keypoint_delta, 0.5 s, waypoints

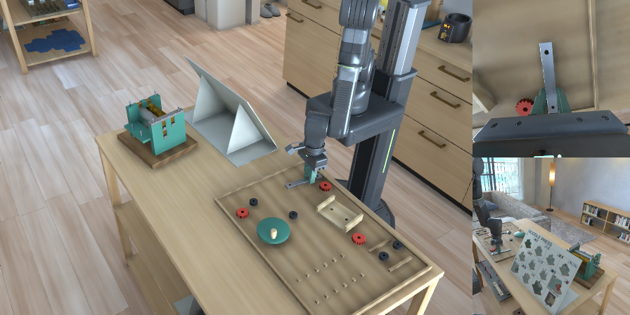R 255 1053 1197, 0 100 0, -41 0 91, 19. Base. Camera 1073, 0 63 78, 100 0 0

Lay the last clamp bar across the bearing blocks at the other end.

R454430497497500511505500490 B500500500
